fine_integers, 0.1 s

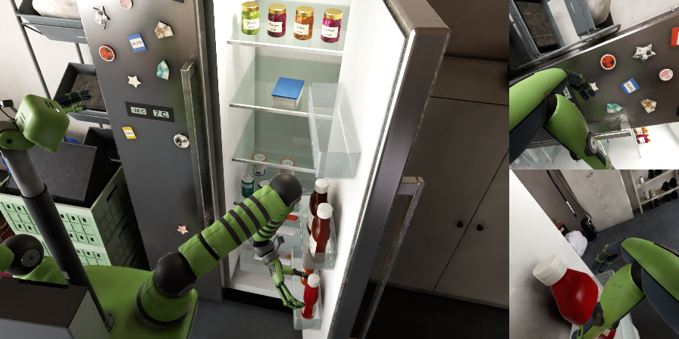R 266 -614 851, -14 -85 -50, -99 15 1, 105, tips 15 -19 143, 23 101 144, 6 101 143. L 387 95 1511, 46 -88 10, -87 -43 25, 118, tips 15 27 141, 23 -110 144, 6 -110 144. Camera -575 -543 2161, 74 10 -66, 14 -99 1
26616,-61437,85084,14412,-16772,8249,10532,1468,-1915,14313,2320,10088,14404,637,10146,14347,38747,9537,151071,15076,-6650,14282,11810,1511,2746,14094,2316,-11017,14383,612,-11026,14370

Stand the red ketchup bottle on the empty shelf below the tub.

26357,-63551,83897,14418,-16780,8251,10551,1475,-1995,14272,2315,10110,14402,630,10102,14347,38742,9539,151076,15063,-6650,14290,11810,1511,2746,14094,2316,-11017,14383,612,-11026,14370
